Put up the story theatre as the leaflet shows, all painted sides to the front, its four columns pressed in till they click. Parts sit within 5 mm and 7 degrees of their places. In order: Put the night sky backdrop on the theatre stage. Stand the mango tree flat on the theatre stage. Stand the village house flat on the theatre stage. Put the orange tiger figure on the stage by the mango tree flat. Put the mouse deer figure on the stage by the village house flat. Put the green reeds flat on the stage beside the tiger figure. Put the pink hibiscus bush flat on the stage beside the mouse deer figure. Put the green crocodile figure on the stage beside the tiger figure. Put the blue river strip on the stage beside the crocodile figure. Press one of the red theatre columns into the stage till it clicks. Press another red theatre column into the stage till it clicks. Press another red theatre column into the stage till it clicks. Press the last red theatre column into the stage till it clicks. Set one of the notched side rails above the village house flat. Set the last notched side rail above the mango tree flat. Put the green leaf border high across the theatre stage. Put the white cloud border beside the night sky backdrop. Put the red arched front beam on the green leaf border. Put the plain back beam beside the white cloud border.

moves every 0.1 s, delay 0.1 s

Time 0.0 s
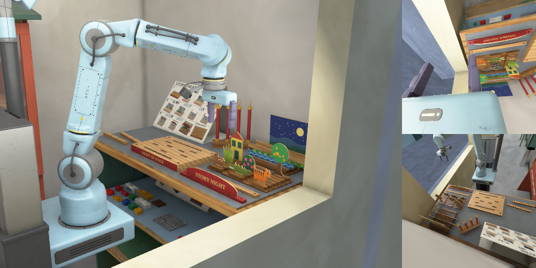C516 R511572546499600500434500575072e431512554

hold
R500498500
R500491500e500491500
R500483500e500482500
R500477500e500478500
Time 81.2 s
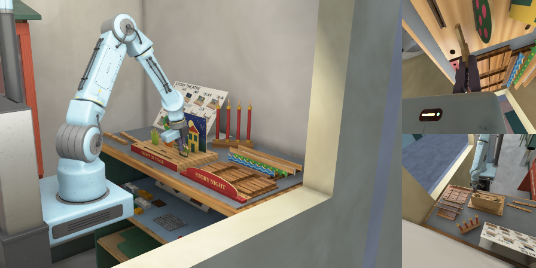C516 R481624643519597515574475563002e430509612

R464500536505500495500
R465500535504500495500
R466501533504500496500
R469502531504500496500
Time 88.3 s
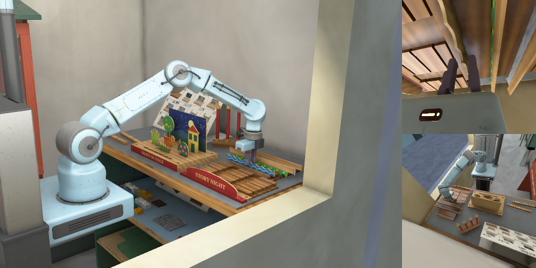C516 R552635629500600500576500565022e480549616

R499502498
R500500500
R500500501500500500478
R500500500
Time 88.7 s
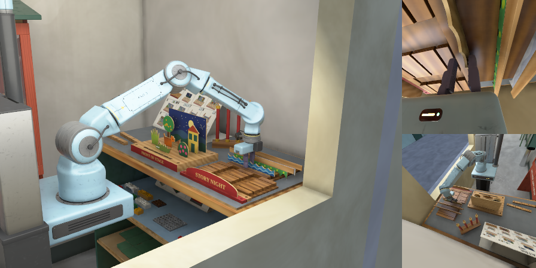C516 R552636628500600501576500565022e480549616

hold
hold
hold
hold
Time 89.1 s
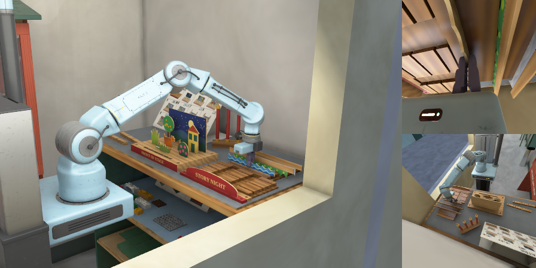C516 R552636628500600501576500565003e480549616

hold
hold
R500490500
R500479500
R500469500
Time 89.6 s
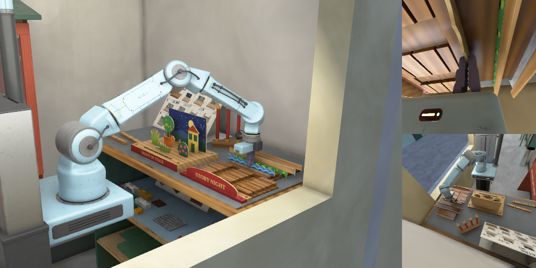C516 R552633628500600501576500565002e479546615

R499464500
R496456501
R490451503
R481452506501500499500
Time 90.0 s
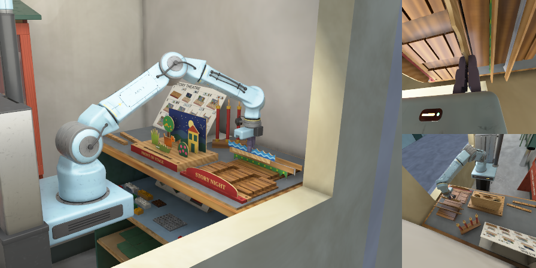C516 R550616628500600501576500565002e474537613

R472457509502500497500
R463467512503500497500
R456477514503500497500
R452489515503500496500
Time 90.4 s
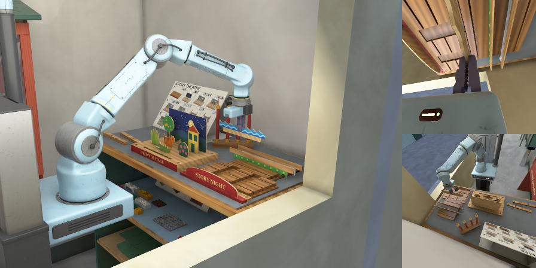C516 R537599633504600504576494565002e457521612

R450497516504500496500
R450502517504501496500
R449504517503501496500
R448505517503500496500
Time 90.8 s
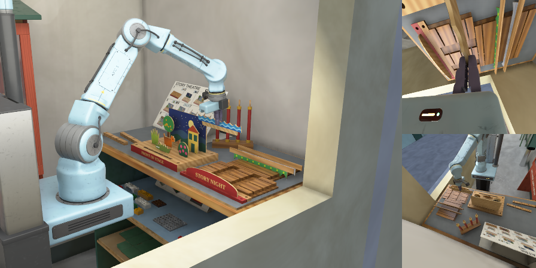C516 R515598640511599510576485564002e438510610

R450506516504500496500
R450506515504500496500e463488494
R449505516504500496500
R450505517504500496500
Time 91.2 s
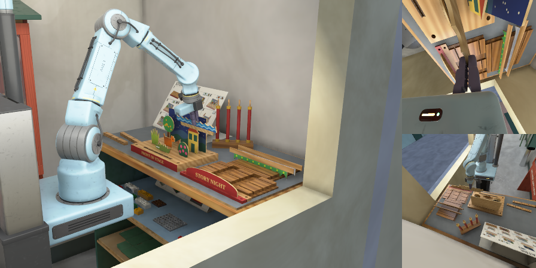C516 R492600647517597515574477563002e422504607

R450506516503500496500
R450508516503500496500
R450513516504499496500
R455521514503499497500
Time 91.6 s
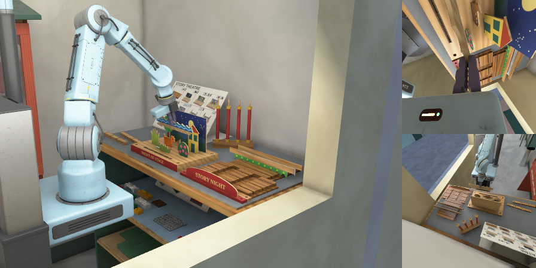C516 R470604654524595521572469561002e407502605

R462530513503500497500
R471539510
R481543506501500499500
R490537503501500499500
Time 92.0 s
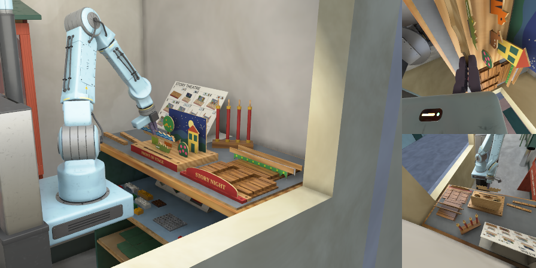C516 R455618659528593524571463560002e405507613

R496528501
R498515500
hold
hold
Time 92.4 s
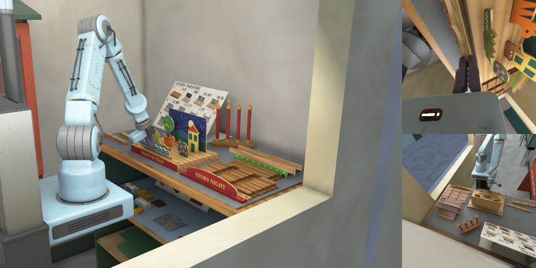C516 R453629660528593525571462560002e412510617

hold
R505501503
R508502505
R508504505
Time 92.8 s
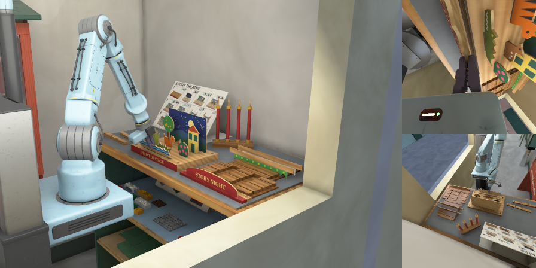C516 R454629660528593525571463560002e413511618

R505505504
R502504502
hold
R499501499
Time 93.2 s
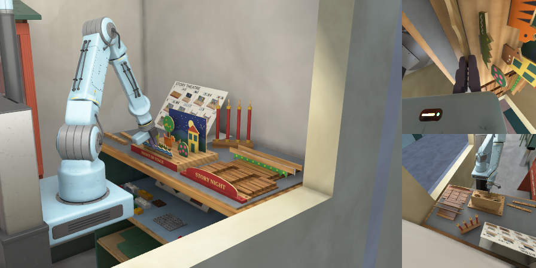C516 R456630662528593525571463560002e415512619

R499501499499500501500
R500501500496500505500
R501501501493499508500
R502500502492500509500
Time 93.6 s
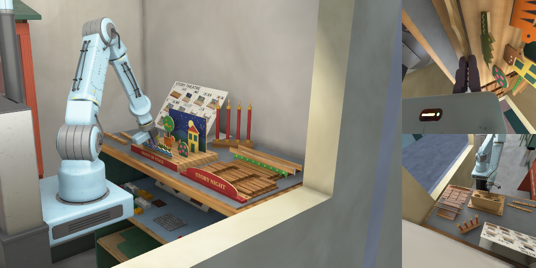C516 R456631662523595521572469562002e413513621

R501500502492500509500
R501500501492500509500
R502501501492500509500
R502501501492500509500
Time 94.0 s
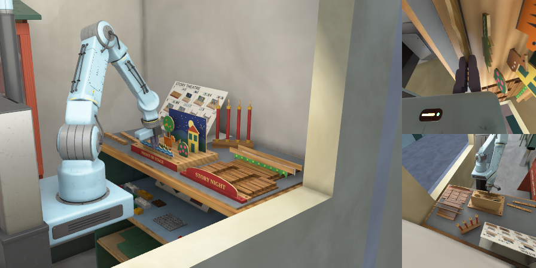C516 R456631662510599509575487564002e412517626

R502502501493500509500
R502505501496500506500
R501508501
R500507501
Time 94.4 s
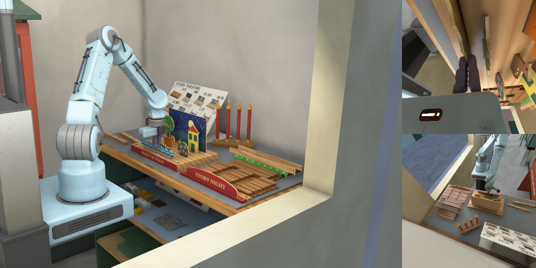C516 R457632663499600500576501565002e416521629

R500505500
R500503500
hold
hold
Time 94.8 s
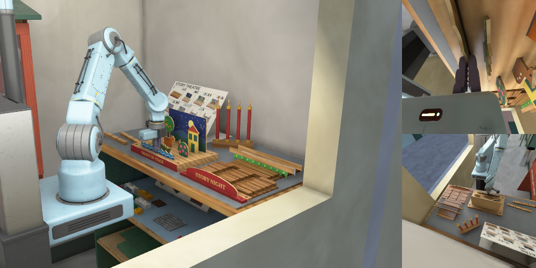C516 R457634663499600500576500565002e416521630

hold
R500501500500500500510
R500501500500500500503
R500499500
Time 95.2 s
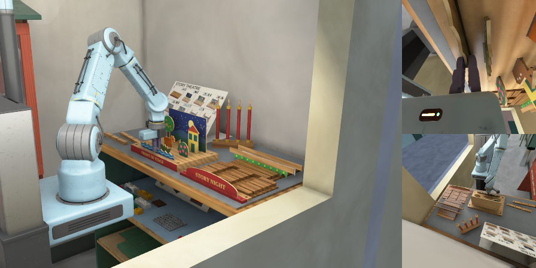C516 R457635663500600500576500565009e416522630

R501494500
R501487501
R501475501
R502465501500501500518
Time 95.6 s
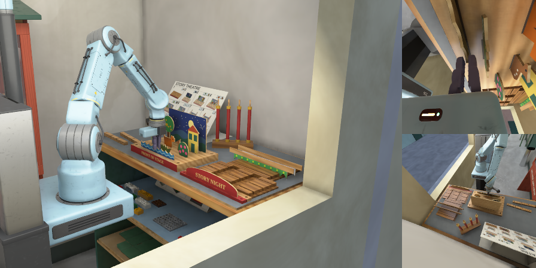C516 R458628663499600500576500565008e415518627

R505456503501503500500
R511452507502505501500
R520454514504510501500
R528462519505514500500
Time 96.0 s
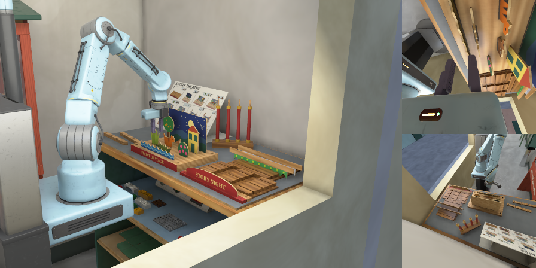C516 R463608667499600504582499558026e414511619

R532473522506516501500
R535482523506517501500
R536486524507518501500
R535486524507518500500
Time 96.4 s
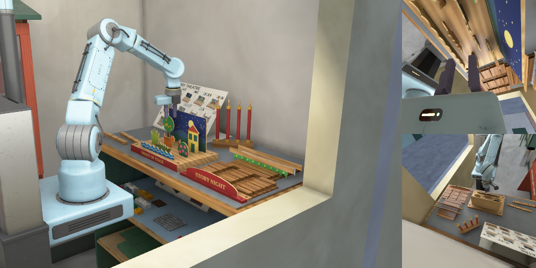C516 R478599677500599513594496534026e420515623

R535486523507517500500
R535487524507517501500
R535487523507517501500
R536486523507517500500
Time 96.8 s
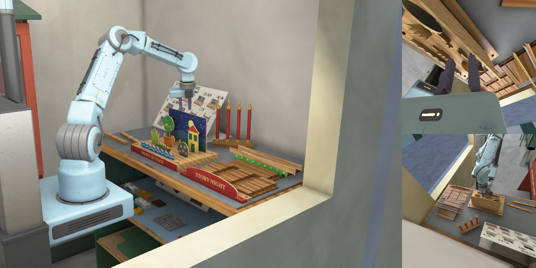C516 R493592687504597522600495508026e428522628

R536486524507517500500
R536487524507517501500
R536487523508518501500
R535486523508518500500
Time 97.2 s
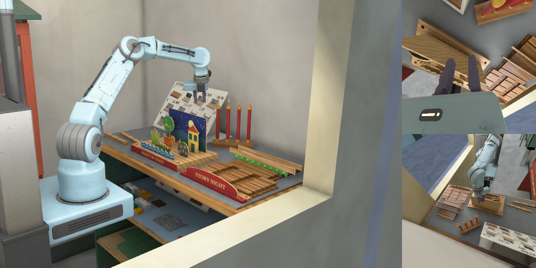C516 R509586697509595531598497480026e439532633

R534486522507517500500
R532489521506515500500
R525499516505511500500
R516507510504508500500
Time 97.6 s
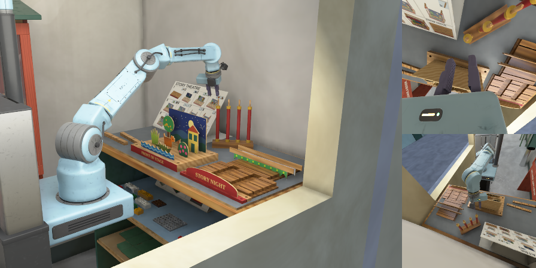C516 R522582706517592536591500459026e452544635

R507506505
R503502502
hold
hold
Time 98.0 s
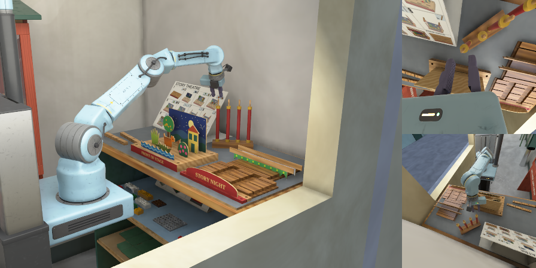C516 R524584707518591537590500456026e454546635

R499508504
R499515507
R500519509499500501500
R500518508
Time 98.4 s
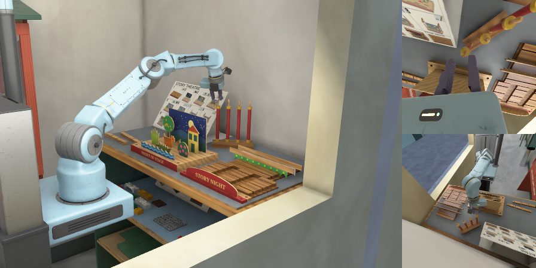C516 R524589710518592536590500456026e455550637

R499516507
R498511506
R499505503
hold
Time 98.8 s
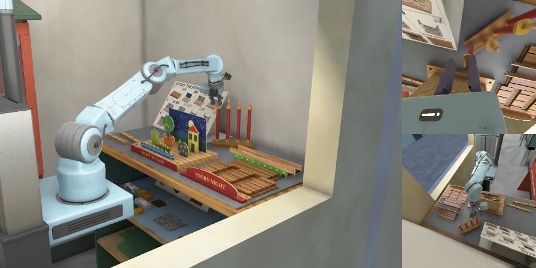C516 R524594712517592536590501456026e456553638

hold
R500500500500500500474
hold
hold
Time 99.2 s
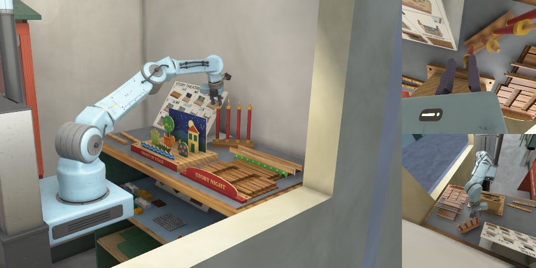C516 R524594712517592536590501456015e456553638

hold
hold
hold
hold
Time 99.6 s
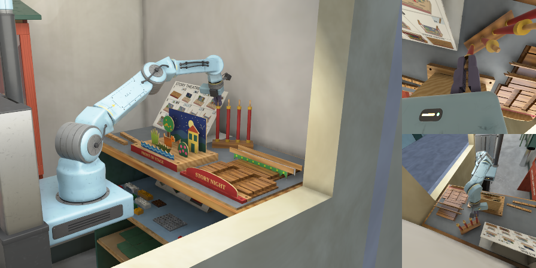C516 R524594712517592536590501456005e456553638

hold
R500496500
R500491500
R500487500
R499486500
R492482497500499500500
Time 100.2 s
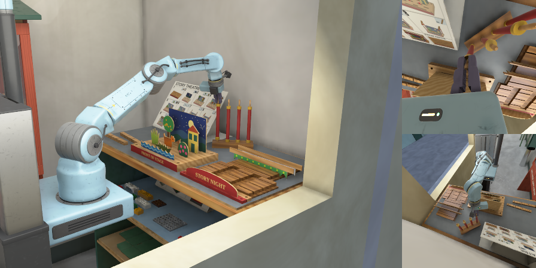C516 R524590712517592536590501456005e457553637

R483479495500498500500
R469484499500496500500
R459493505500494500500
R454497509500493500500e458479505
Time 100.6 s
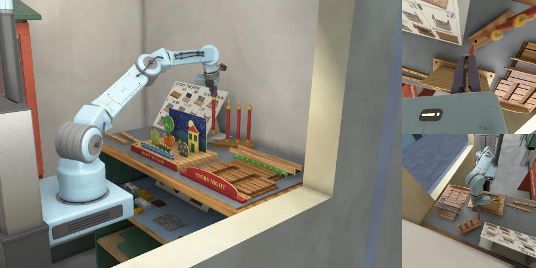C516 R514583712515592537592501460005e444541637

R453498509500493500500
R453500509499492499500
R453500509499492499500
R453499510500493500500
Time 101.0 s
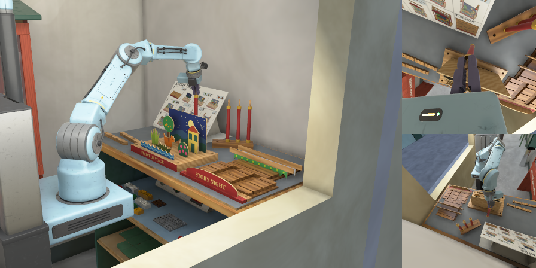C516 R493583716512592538596500471005e428534638

R453500510500493501500
R455500509500493500500
R460501508500493500500
R472506505500495500500
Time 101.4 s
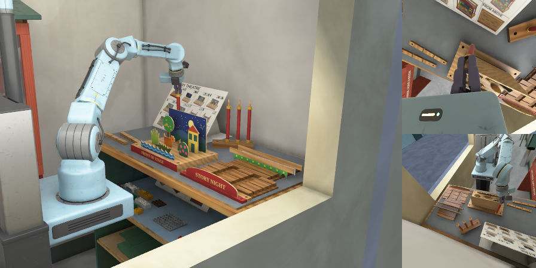C516 R473583720508591540598500482005e416530637

R483512503
R493510502500499500500
hold
hold
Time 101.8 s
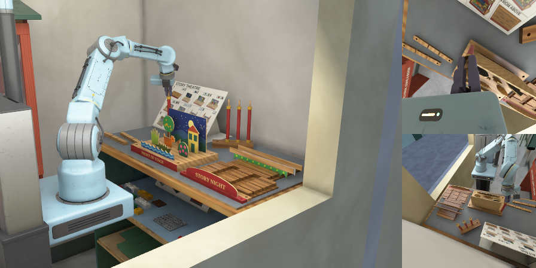C516 R466586721506591540599499485005e413530637

hold
R499502500500500501500
R499504500
R500505500
